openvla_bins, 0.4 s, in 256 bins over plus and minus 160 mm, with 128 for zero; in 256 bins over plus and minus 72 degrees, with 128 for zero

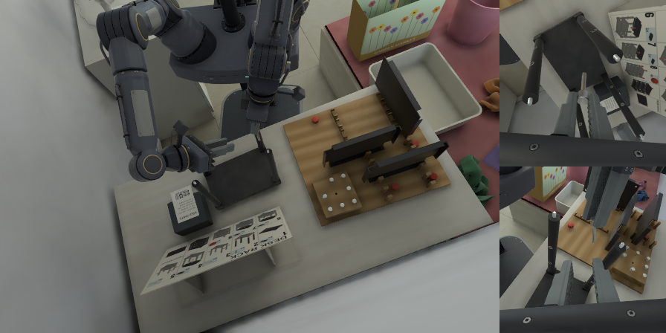R -63 -57 858, 76 -26 60, 64 49 -60, 22. L 15 -106 861, -10 51 86, -17 84 -52, 12. Base. Camera 1092, -17 -34 -93

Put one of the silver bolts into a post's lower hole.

128 128 128 128 128 128 52 94 128 116 124 135 139 0 128 128 128
